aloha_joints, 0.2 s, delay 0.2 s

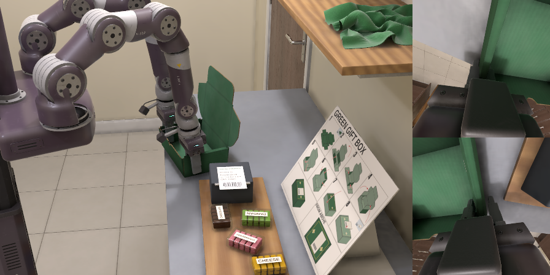R joints -12 54 27 92 29 2 -16, 434 -103 892, 10 4 -99, -1 -100 -4, 32. L joints -11 59 20 92 -1 9 11, 428 119 885, 0 0 -100, -2 -100 0, 13. Torso joints 867. Base. Camera -74 -1398 1768, 34 80 -49, 92 -40 -2
[-0.188, 1.025, 0.354, 1.601, -0.015, 0.163, 0.185, 0.14, -0.218, 0.936, 0.469, 1.603, 0.508, 0.028, -0.278, 0.34, 0.867, 0.000, 0.000, 0.000]

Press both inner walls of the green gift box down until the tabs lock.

[-0.186, 1.059, 0.351, 1.572, -0.004, 0.168, 0.174, 0.00, -0.226, 0.479, 1.340, 1.051, 0.648, -0.023, -0.420, 0.34, 0.866, 0.000, 0.000, 0.000]
